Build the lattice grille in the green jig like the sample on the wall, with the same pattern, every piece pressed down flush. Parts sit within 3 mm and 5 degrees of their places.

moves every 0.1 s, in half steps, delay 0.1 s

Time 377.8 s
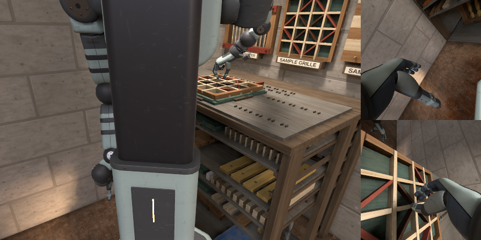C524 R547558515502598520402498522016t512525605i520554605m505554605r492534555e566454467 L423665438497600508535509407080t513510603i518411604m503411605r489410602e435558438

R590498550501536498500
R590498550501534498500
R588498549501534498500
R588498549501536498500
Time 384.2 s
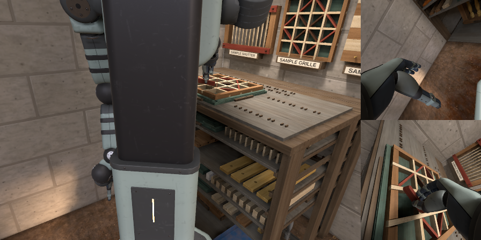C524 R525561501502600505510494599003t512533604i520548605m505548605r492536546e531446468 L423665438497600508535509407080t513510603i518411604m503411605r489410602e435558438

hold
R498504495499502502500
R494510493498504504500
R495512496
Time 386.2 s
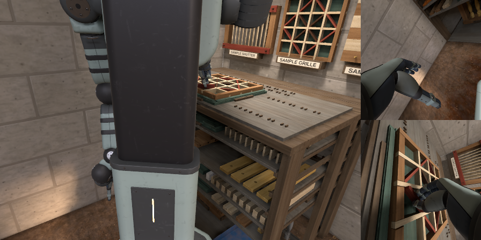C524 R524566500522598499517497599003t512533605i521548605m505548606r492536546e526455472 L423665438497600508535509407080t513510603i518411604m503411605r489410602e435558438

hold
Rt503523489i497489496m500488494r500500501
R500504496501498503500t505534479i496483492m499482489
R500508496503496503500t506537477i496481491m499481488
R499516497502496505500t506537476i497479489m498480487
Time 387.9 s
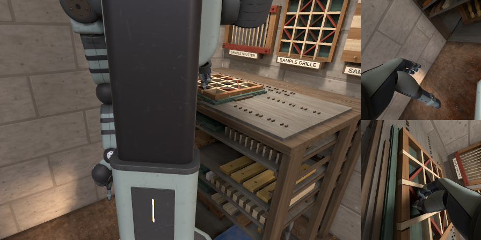C524 R524570501518598500515497599005t512530605i519548605m506548605r492536547e527459474 L423665438497600508535508407080t513510603i518411604m503411605r489410602e435558438

R502500496i499501500
Rt500498500i500503500m500503500
Rt501493500i500507500m500507500r500499502
Rt501493500r500499504
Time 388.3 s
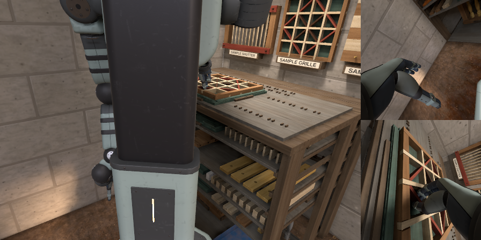C524 R524570500518598500515497599009t512529604i519551605m505550605r492536547e527459474 L423665438497600508535508407080t513510603i518411604m503411605r489410602e435558438

Rt501496500i501503500m500503500r500499504
R501498498i501500500r500499505
R501488498r500499504
R501476498t500499500i500501500m500501500
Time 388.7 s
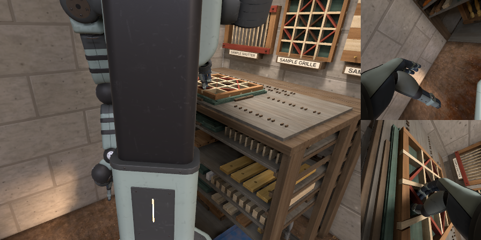C524 R524570500518598500515497599019t513524604i520555605m505555605r492534553e527459474 L423665438497600508535508407080t513510603i518411604m503411605r489410602e435558438

R501458498t500495500i500505500m500505500r500500502
R502444496t500494500i500506500m500506500
R508428497m500504500
R517416496t500498500
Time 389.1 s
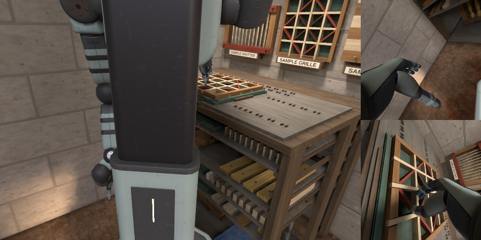C524 R525559500518598500515497599028t513519605i520560605m505560605r492534555e529451470 L423665438497600508535509407080t513510603i518411604m503411605r489410602e435558438

R540416493498496504500
R562424491498492506500e619440443
R582442490499490508500
R595462489499490508500
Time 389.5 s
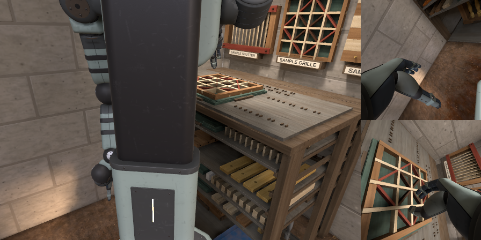C524 R535542499516599501511498599030t512518604i520561605m505560605r492534556e546435458 L423665438497600508535509407080t513510603i518411604m503411605r489410602e435558438

R600478489498490510500
R601486490498488510500
R602494488499486508500
R602498488499488508500
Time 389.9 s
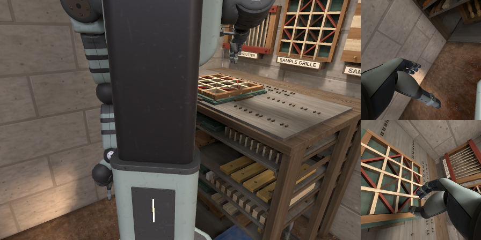C524 R558537497508600501503499600030t512518604i520561605m505560605r492534556e581436440 L423665438497600508535509407080t513510603i518411604m503411605r489410602e435558438

R593498490499488508500e591570399
R579500491499488508500e555550423
R557504493498492506500e482468480
R541498495499496502500e438422520
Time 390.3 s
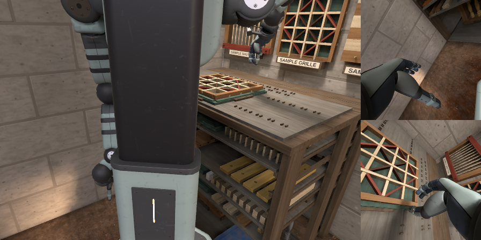C524 R577538495501600501494499600030t512518604i520561605m505560605r492534556e602449418 L423665438496600508535509407080t513510603i518411604m503411605r489410602e435558438

R532494496500498500500e457450515
R526496495501498503500e487486501 L498500499
R523498496501498503500e496496500
R512498496
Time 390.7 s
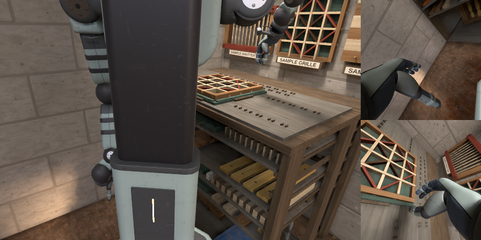C524 R584537495500600500492500600030t512518604i520561605m505560605r492534556e593439420 L423665438497600508535508407080t513510603i518411604m503411605r489410602e435558438

hold
R496498498
hold
hold
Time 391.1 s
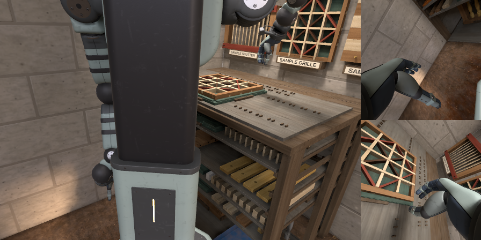C524 R585537495500600500491500600030t512518604i520561605m505560605r492534556e593438420 L423665438497600508535509407080t513510603i518411604m503411605r489410602e435558438

hold
hold
R496498498
hold
hold
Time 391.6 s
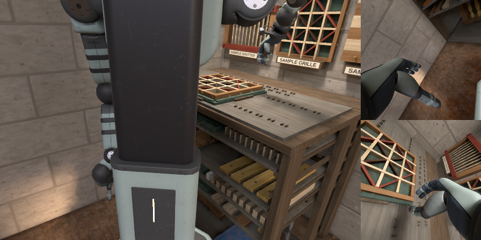C524 R585537495500600501491499600030t512518604i520561605m505560605r492534556e593438420 L423665438497600508535509407080t513510603i518411604m503411605r489410602e435558438

hold
R494498504t500504500i500496500m500496500
R489498515i500498500m500498500e484492528
R481498531t501517496i499492498m500492497r500500498e472486547
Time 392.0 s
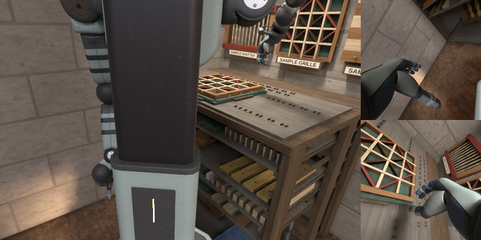C524 R585537496500600501491499600026t513520605i520559605m505559605r492534556e593438420 L423665438497600508535509407080t513510603i518411604m503411605r489410602e435558438

R471498544t500502500i500498500m500498500r499500500
R462498562t501508498i500495499m500495499r500500499
R457498573t502517494i499491498m499491497r500500498
R451498584t500498500i500501500m500500501r500500501
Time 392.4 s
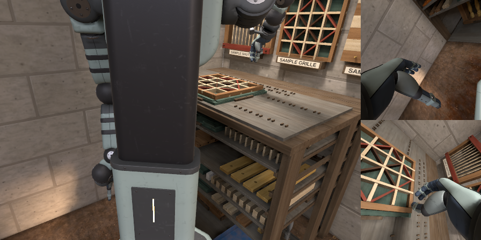C524 R578537508500600500491500600011t513529603i520554604m505553604r491534555e587437432 L423665438497600508535509407080t513510603i518411604m503411605r489410602e435558438

R446498590501500498500t499490503m500505502
R444502594
R444506594i501502501
R446514590
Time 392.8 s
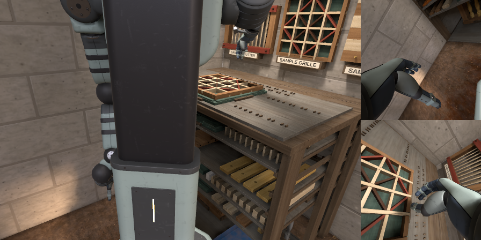C524 R567538528500600500491500600018t513525604i520555605m505555605r491534556e577440449 L423665438497600508535509407080t513510603i518411604m503411605r489410602e435558438

R448526585500498500500t500499500
R454546576
R461560564
R474564541
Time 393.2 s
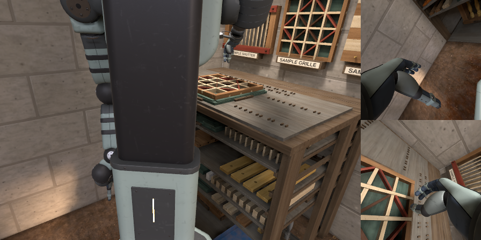C524 R556546547500600499491501600020t513523605i520556605m505556605r491534556e566450465 L423665438497600508535509407080t513510603i518411604m503411605r489410602e435558438

R486562523
R494550508
R497536501
R498516499
